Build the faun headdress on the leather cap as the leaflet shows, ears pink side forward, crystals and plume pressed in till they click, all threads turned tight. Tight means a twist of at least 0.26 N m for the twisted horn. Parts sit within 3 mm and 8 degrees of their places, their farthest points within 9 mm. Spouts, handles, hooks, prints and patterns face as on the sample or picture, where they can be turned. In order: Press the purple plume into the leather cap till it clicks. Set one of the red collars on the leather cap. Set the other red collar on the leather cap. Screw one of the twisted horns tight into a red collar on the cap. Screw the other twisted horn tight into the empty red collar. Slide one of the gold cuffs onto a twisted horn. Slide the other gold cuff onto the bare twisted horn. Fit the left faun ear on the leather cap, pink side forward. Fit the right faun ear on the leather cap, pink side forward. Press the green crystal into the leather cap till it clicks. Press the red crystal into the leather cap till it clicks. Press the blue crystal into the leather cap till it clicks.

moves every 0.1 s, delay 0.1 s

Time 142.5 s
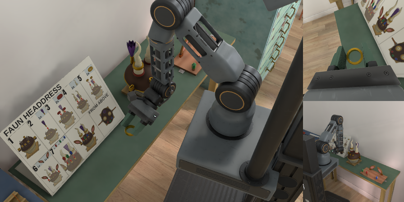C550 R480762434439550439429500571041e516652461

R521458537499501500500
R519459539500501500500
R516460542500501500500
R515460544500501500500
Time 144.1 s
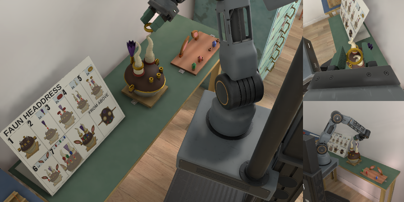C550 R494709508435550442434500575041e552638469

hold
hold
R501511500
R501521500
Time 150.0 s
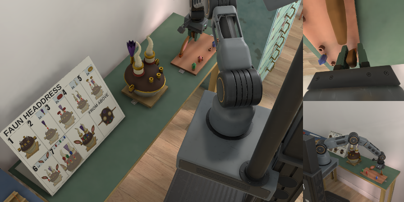C550 R548783576500600500417500556022e557684506

R500500499500500500485
hold
hold
R500500500500500500496
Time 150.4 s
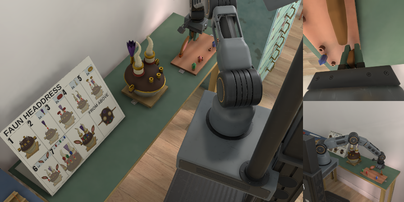C550 R548783576500600500417500556009e557684506

hold
hold
R500500500500500500504
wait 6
R500487500
R500473498
R499460487
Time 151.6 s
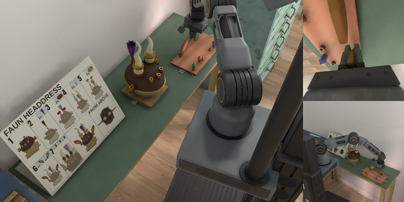C550 R548781576500600500417500556009e557683506

R499454474
R498455461
R496461452499500500500
R493466448498500500500
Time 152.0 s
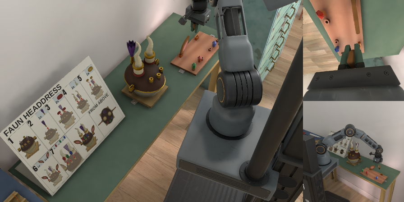C550 R547762566500600501417499556009e557662496

R491469445
R488472443
R485474443
R482476444498500500500
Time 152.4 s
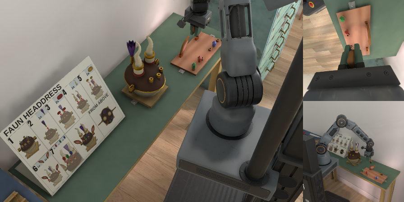C550 R543748542500600500417500556009e556643478

R480478444
R476480445
R472481447499500501500
R469483449498500501500
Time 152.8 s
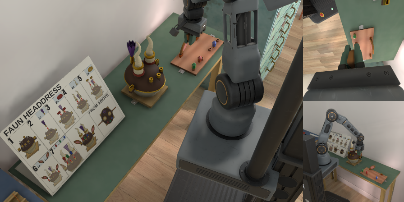C550 R533736515500600499417500556009e557630452

R465484451
R459486453
R455489457
R451493463498500501500
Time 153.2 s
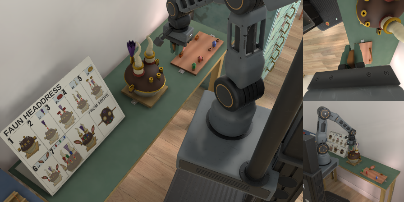C550 R519730496499600498417500556009e558628441

R447497468
R443503474498500501500
R441509481
R444520489
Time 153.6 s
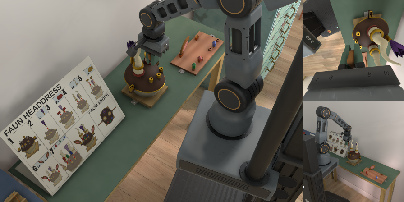C550 R496729481499600497417501556009e552629441

R451532495
R468541499
R485545500
R495536500
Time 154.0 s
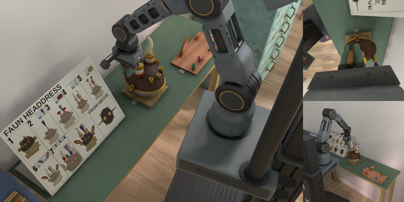C550 R476745478499600496417502556009e531638451

R498524501
R500512501
hold
hold
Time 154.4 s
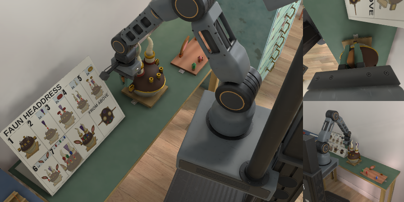C550 R475754478498600496417501556009e527641453

hold
R498507500
R498513500
R498514500
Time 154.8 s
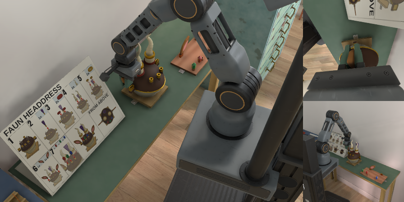C550 R475756478498600496417501556009e526641453

R499511500
R500511500
R500512500
R500512500
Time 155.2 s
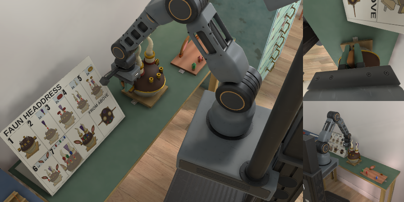C550 R474761478499600496417501556009e523644455

R500511499
R500509499
hold
R500506500
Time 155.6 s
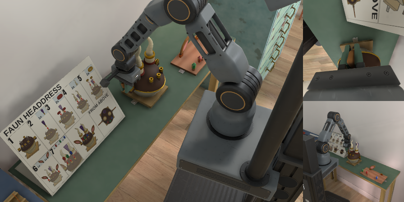C550 R474762478498600497417500556009e522645455

R500504500
R500503500
hold
hold
R500503500499499500515
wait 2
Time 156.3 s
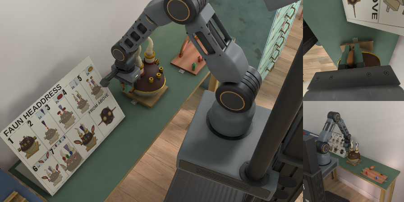C550 R474762478499600497417501555009e522645455

hold
hold
hold
hold
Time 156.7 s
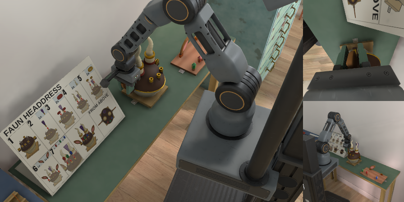C550 R474763478499600496417501555024e521645456

hold
R500488499
R501473499
R505458499500498500500
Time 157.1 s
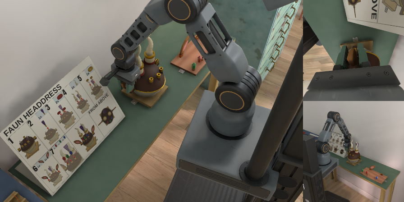C550 R474759478499600496417501555024e523644455

R510449499500495500506
R523452499500486500500
R536462499500476500500
R541473501500468499500
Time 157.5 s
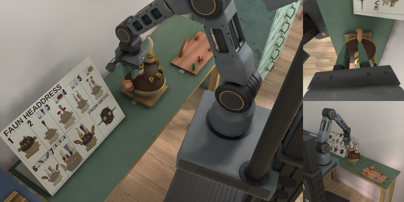C550 R484736478499600496407500536030e542632446

R542482504501465499500
R542488509501463500500
R542491514501462500500
R540495518501462499500
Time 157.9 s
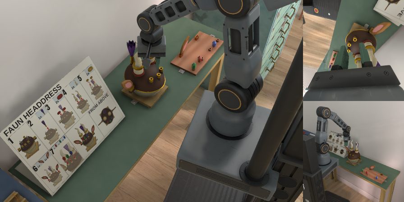C550 R500730481500600497401500489030e552629441

R539499522500463499500
R538501527500463499500
R534504531501463500500
R531506534501463500500
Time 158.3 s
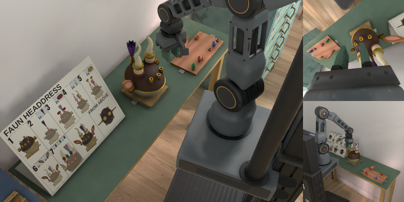C550 R517730492502600498422500437030e559628439

R528508537501463500500
R524510540501464500500
R521512542501464500500
R518514544501464500500
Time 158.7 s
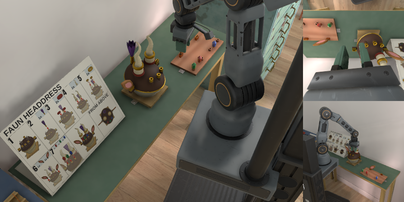C550 R529733508501600499467500406030e557629446

R515515544501464500500
R511516544500464500500
R509518545500464500500
R507520545501464500500
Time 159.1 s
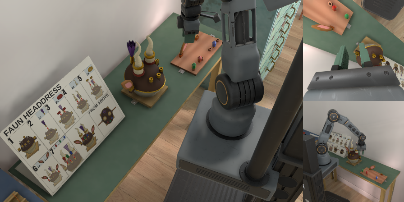C550 R535740527501600500521500402030e555634462

R505522545501464500500
R503525545500466500500
R501529544500468500500
R499533540501474500500
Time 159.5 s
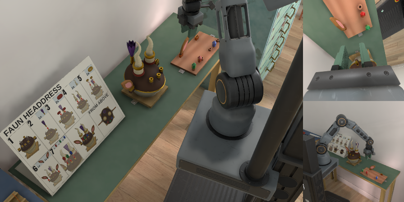C550 R537750547500600500568499426030e553645480

R498535532501482500500
R498530520500489500500
R499523510
R500512504501499501500
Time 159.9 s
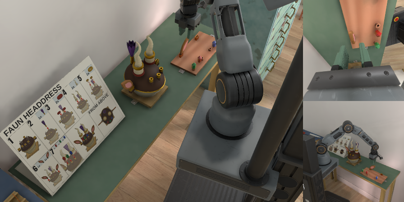C550 R536763558501600499583499444030e551659493

R500505501
R500501500
hold
R500502500
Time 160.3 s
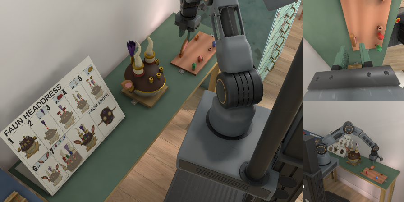C550 R536765559500600500583500445030e551661494

R500511500
R500523500
R500532501
R500533501500499499492
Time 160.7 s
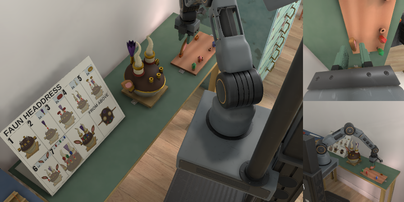C550 R536772559500600500583500445030e551664496

R500526500
R499516500
R500507500
R500503500
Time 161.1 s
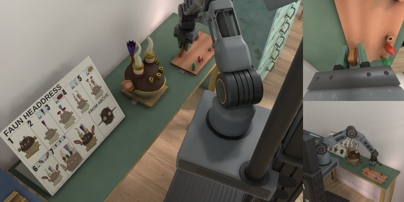C550 R536783559501600500584499445022e550672500

R500500500
R500499500500500500485
hold
hold
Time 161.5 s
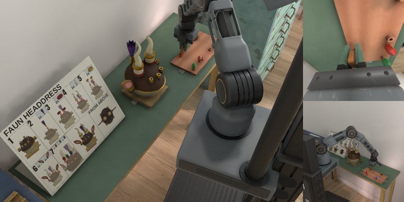C550 R536783559501600500584499445009e550672500

hold
hold
R500500500500501500497
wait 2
R500489500
